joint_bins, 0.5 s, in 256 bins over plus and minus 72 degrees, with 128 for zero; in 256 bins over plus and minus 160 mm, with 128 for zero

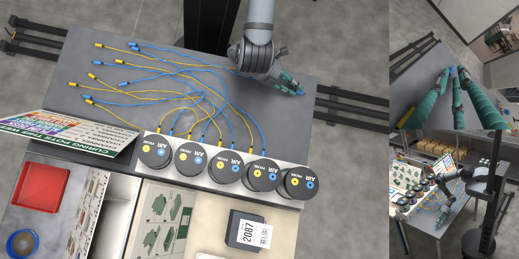R joints -53 46 111 106 -37 -87 77, 319 398 37, 8 86 -51, 5 50 86, 26. Torso joints 950. Base. Camera 773 46 1058, -20 -1 -98, -19 98 3

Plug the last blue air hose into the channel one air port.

125 127 129 124 130 128 132 53 128 128 128 128
